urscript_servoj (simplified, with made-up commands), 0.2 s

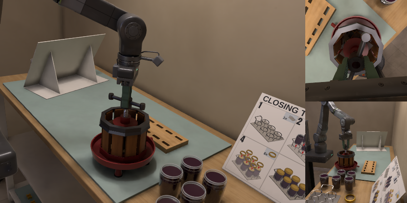R joints 28 30 82 0 68 18, 458 -289 234, 0 0 -100, -73 -68 0, 33. Torso joints 520. Base. Camera -44 -929 600, 63 66 -40, 75 -66 10
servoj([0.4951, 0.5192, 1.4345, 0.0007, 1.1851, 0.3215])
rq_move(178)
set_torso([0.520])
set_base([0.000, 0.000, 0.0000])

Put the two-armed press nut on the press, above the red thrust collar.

servoj([0.4947, 0.5296, 1.4437, 0.0007, 1.1656, 0.3217])
rq_move(201)
set_base([0.000, 0.000, -0.0004])
